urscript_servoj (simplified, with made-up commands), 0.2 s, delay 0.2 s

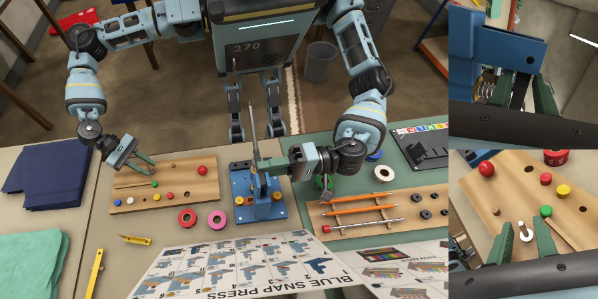R joints 80 89 -75 93 -30 50 -90, 470 -443 55, 41 71 -58, 87 -50 0, 29. L joints 91 11 -56 64 -46 50 15, 615 -99 214, 0 -100 0, 0 0 100, 28. Torso joints 398. Base. Camera 874 -173 734, -54 -2 -84, 11 99 -9
right: servoj([1.3937, 1.5447, -1.3034, 1.6234, -0.5295, 0.8650, -1.5746])
right: rq_move(189)
left: servoj([1.5819, 0.1906, -0.9745, 1.1121, -0.8103, 0.8705, 0.2557])
left: rq_move(191)
set_torso([0.398])
set_base([0.000, 0.000, 0.0000])

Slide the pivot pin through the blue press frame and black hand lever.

right: servoj([1.3910, 1.5447, -1.3048, 1.6241, -0.5243, 0.8608, -1.5825])
right: rq_move(255)
set_base([0.000, 0.000, 0.0003])
